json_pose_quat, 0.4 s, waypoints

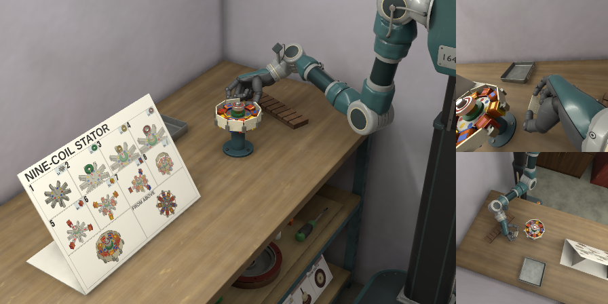R 101 -606 880, 78 6 -62, 7 -100 -1, 22, tips 17 21 107, 17 71 108, 6 45 64, -10 42 58, -22 41 52. Base. Camera 1540 333 1858, -69 -47 -55, -56 83 -1
{"arm": {"position": [0.101, -0.606, 0.880], "rotation": [0.020, -0.901, -0.027, -0.433], "gripper": 0.022, "thumb": [0.017, 0.021, 0.107], "index": [0.017, 0.071, 0.108], "middle": [0.006, 0.045, 0.064], "ring": [-0.010, 0.042, 0.058], "little": [-0.022, 0.041, 0.052]}, "base": [0.000, 0.000, 0.000]}

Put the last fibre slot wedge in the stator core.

{"arm": {"position": [0.111, -0.589, 0.907], "rotation": [0.033, -0.832, -0.031, -0.553], "gripper": 0.007, "thumb": [0.016, 0.023, 0.106], "index": [0.017, 0.067, 0.107], "little": [-0.021, 0.040, 0.053]}}
